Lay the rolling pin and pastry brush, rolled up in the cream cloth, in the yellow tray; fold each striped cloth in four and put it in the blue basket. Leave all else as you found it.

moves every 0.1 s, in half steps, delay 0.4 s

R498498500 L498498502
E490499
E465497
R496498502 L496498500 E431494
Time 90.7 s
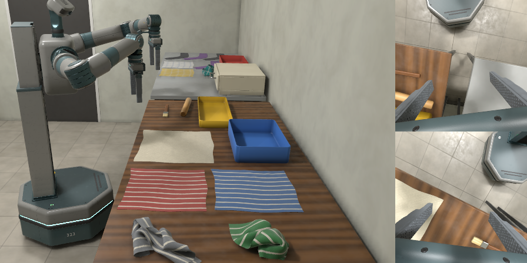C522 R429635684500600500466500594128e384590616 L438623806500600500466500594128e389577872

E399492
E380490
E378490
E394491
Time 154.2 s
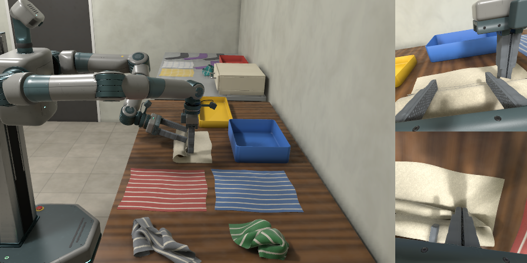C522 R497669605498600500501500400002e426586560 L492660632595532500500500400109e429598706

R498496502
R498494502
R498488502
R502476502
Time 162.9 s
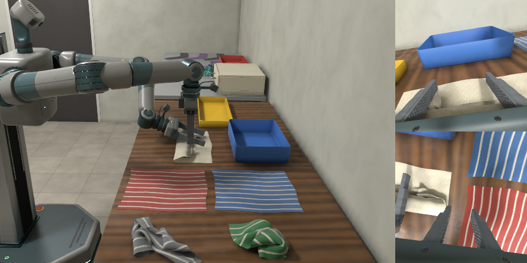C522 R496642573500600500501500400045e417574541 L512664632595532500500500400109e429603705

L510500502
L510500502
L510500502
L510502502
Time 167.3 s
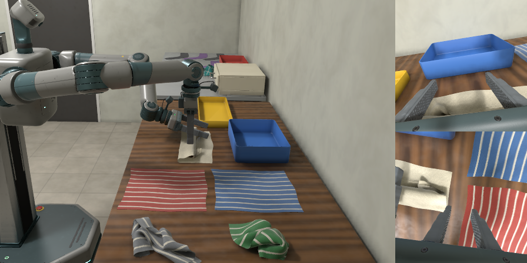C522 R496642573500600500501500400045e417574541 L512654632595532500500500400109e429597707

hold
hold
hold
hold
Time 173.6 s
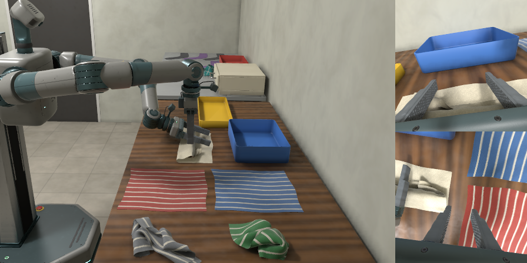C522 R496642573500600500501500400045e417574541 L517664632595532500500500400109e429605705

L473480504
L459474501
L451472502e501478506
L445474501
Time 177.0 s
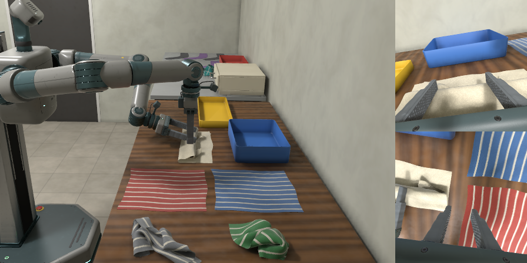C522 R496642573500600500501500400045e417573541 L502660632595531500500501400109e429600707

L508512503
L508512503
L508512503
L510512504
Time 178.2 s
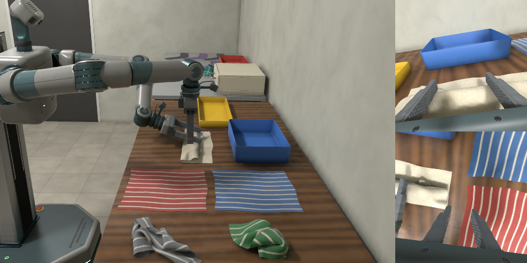C522 R496642573500600500501500400045e417573541 L508661632595531500500501400109e429601706

hold
L502512502
L506512503
L508514501
L510512502
L510512502
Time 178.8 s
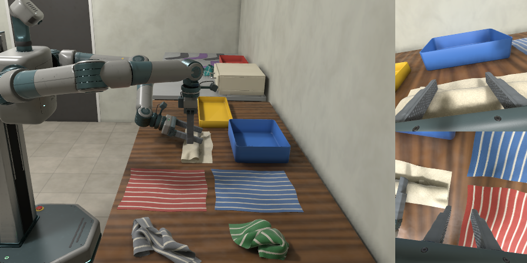C522 R496642573500600500501500400045e417573541 L509661632595531500500501400109e429601706

L508512501
L508512501
L508512501
L510512504
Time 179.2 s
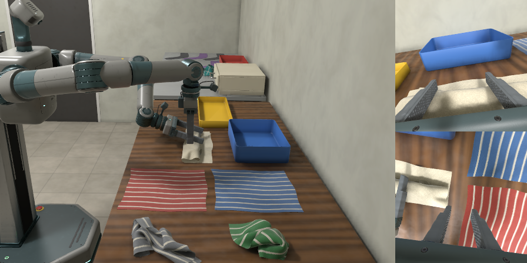C522 R496642573500600500501500400045e417573541 L510661632595531500500501400109e429602706

L510512504
L510512504
L510512502
L510512502
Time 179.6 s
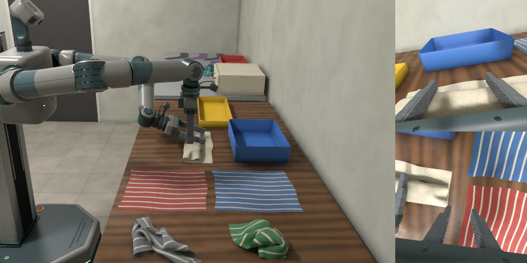C522 R496642573500600500501500400045e417573541 L512662632595532500500501400109e429602706

L510512504
L508510503
L508510503
L508510501
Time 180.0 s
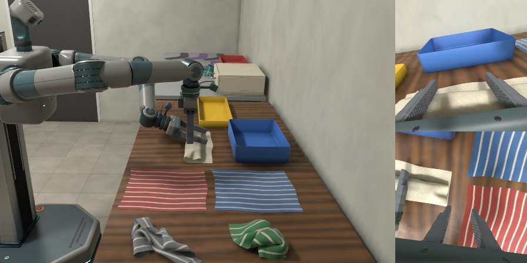C522 R496642573500600500501500400045e417573541 L514662632595532500500501400109e429603705

L510510502
L510510502
L508510503
L506510503
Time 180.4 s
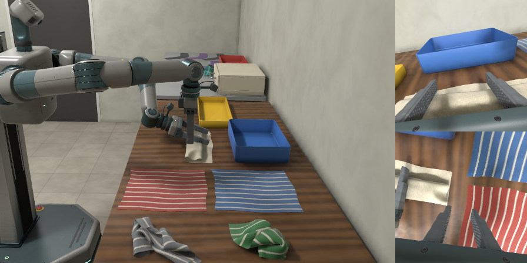C522 R496642573500600500501500400045e417573541 L516662632595532500500501400109e429603705

hold
hold
hold
hold
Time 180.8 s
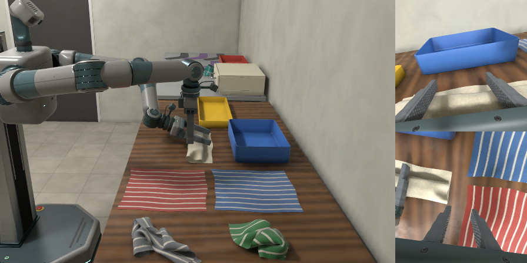C522 R496642573500600500501500400045e417573541 L518663632595532500500501400109e429604704

L497510504
L501510504
L506512503
L508512503
L510512504
L508512503
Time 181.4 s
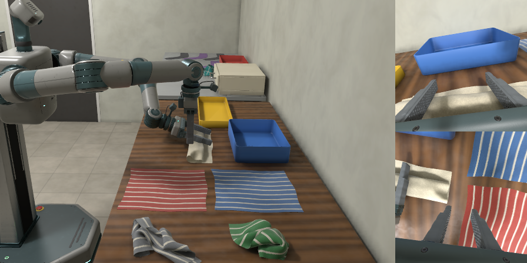C522 R496642573500600500501500400045e417573541 L519663632595532500500501400109e429604704

L508512503
L508510503
L510512504
L510512504
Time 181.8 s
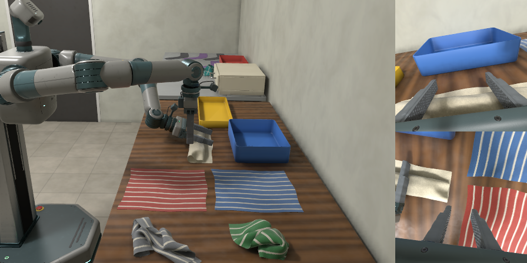C522 R496642573500600500501500400045e417573541 L520663632595532500500501400109e429604703

L510510504
L508510503
L510510504
L510510502
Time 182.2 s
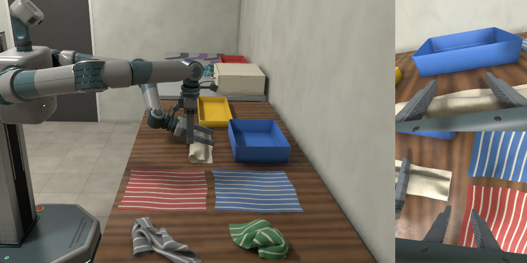C522 R496642573500600500501500400045e417573541 L522664632595532500500501400109e429605703

L510510502
L508510501
L508510501
L508510501
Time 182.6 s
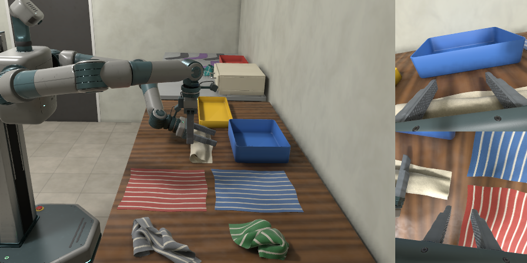C522 R496642573500600500501500400045e417573541 L524664632595533500500501400109e429606702

L508510503
L510510504
hold
L504508503
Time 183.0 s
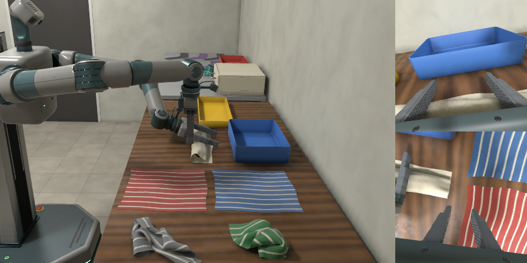C522 R496642573500600500501500400045e417573541 L526664632595533500500501400109e429606701

hold
hold
hold
L500508502
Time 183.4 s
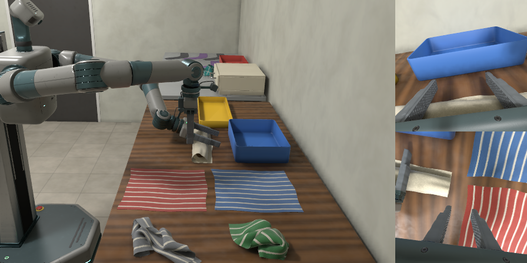C522 R496642573500600500501500400045e417573541 L528665632595533501500501400109e429607701

L504510503
L506512503
L508512503
L508510503
L510510504
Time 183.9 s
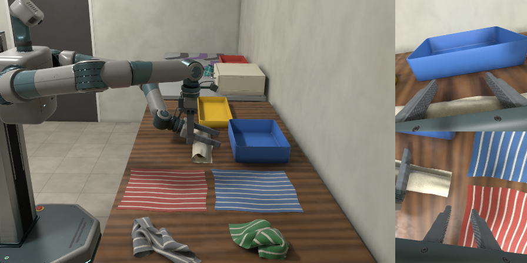C522 R496642573500600500501500400045e417573541 L528665632595533501500501400109e428607700

L510510504
L510510504
L508510501
L508510503
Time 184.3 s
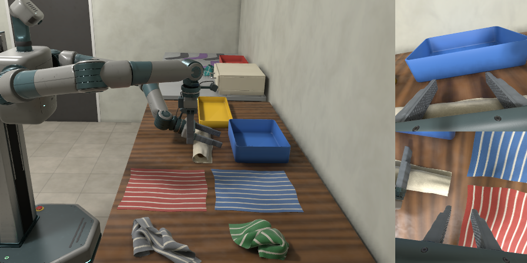C522 R496642573500600500501500400045e417573541 L530665632594533501500502400109e428608699

L508510503
L510510504
L510510502
L512510502
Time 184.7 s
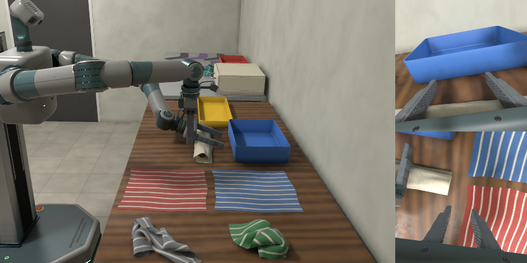C522 R496642573500600500501500400045e417573541 L532666632594533501500502400109e428608698

L510510504
L510510504
L508508503
hold
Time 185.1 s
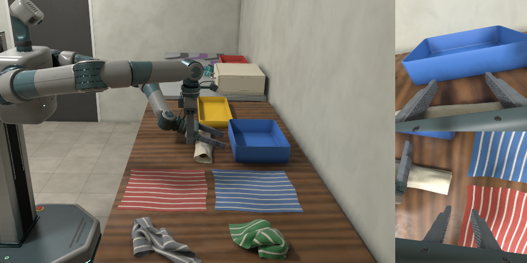C522 R496642573500600500501500400045e417573541 L534666632594533501500502400109e428609697

hold
hold
hold
L497508504
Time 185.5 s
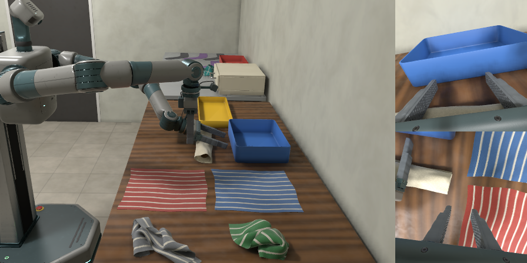C522 R496642573500600500501500400045e417573541 L536666632594533500500502400109e428610697

L497508504496498497500
L497510504
L498496502498500500500
L496492501496500497500
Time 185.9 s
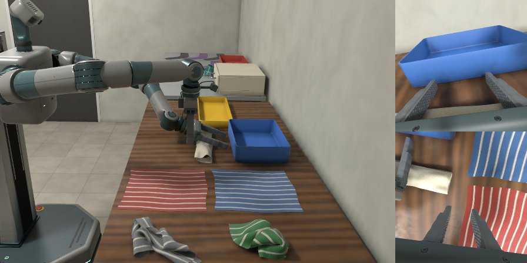C522 R496642573500600500501500400045e417573541 L536666632594533500500502400109e428610697

L491484503493498495500e502496500
L481470503493498493500e503486509
L469458501
L461456501
L453464500
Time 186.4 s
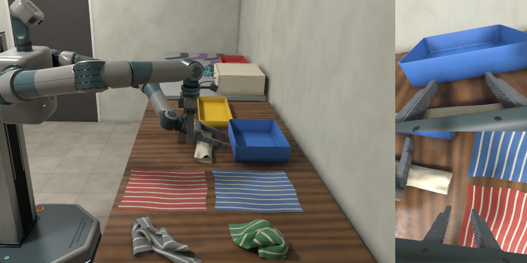C522 R496642573500600500501500400045e417573541 L536666632594534500500501400109e428609697

L449472501
L445478501
L443482500e501484516
L447488501e500484512
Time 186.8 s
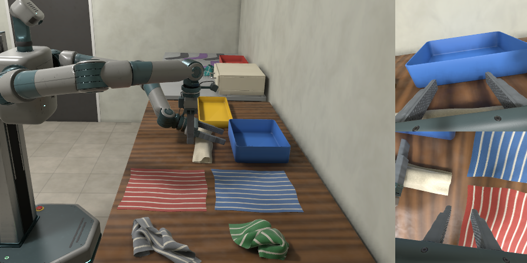C522 R496642573500600500501500400045e417573540 L531661632595531500500499400109e429604701

L455494502
L465502502
L478504500
hold
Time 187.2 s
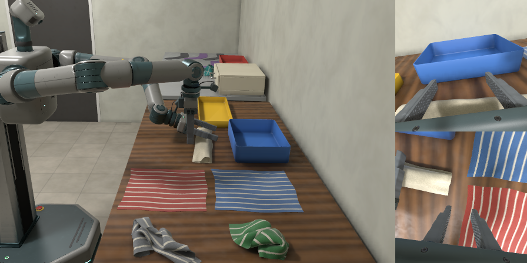C522 R496642573500600500501500400045e417573540 L523657632595531500500498400109e429601705

hold
hold
Re506514511 L498502502
L498508502
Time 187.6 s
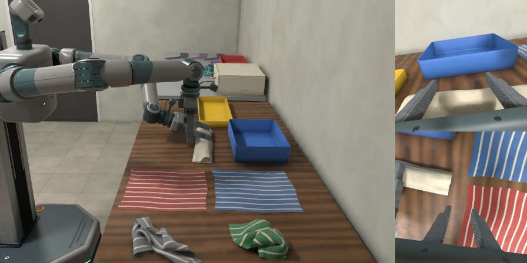C522 R496642573500600500501500400045e417572540 L517658632595532500500499400109e429600706

L498512502e499514494
Re505506509 Le499504492
L498502502
hold
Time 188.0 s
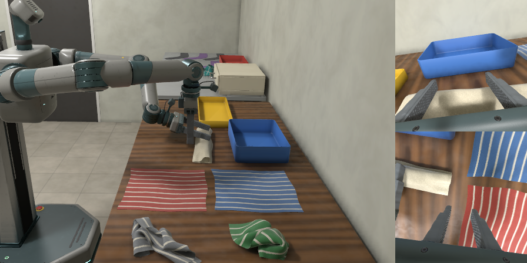C522 R496642573500600500501500400045e417573540 L517658632595532500501499400109e429601706

hold
hold
hold
L498502502
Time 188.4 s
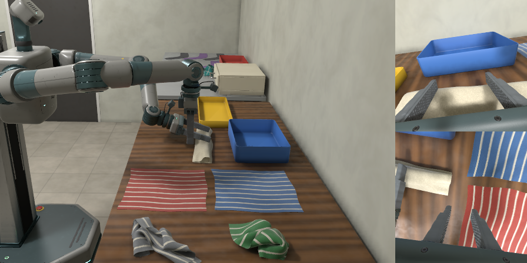C522 R496642573500600500501500400045e417573540 L517659632595531500500499400109e429601705

L498506502
L498508502
hold
L498510502
hold
L498510502
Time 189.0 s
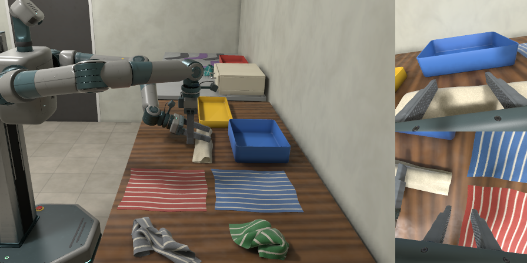C522 R496642573500600500501500400045e417573540 L517660632595531500501499400109e429602705

L496512501
hold
hold
L498512502
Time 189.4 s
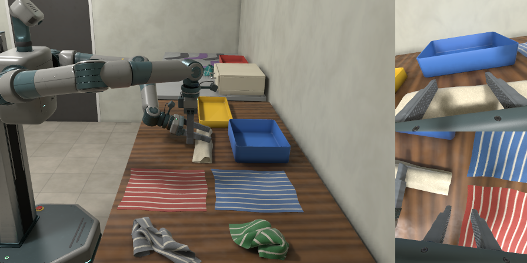C522 R496642573500600500501500400045e417573541 L517660632595530500500500400109e429602705

L502512502
L506512503
L508514503
L508512503
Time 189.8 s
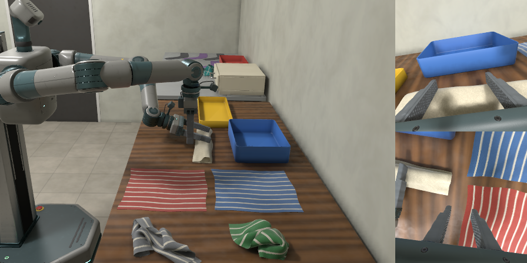C522 R496642573500600500501500400045e417573541 L517660632595530501500501400109e429602704

L508512503
L508512503
L508512503
L508512503
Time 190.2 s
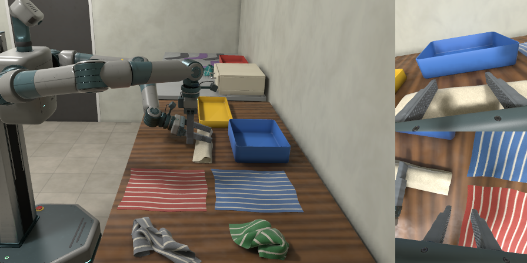C522 R496642573500600500501500400045e417573541 L519660632595530500500501400109e429603704

L510512504
L510512504
L510512504
L508512503
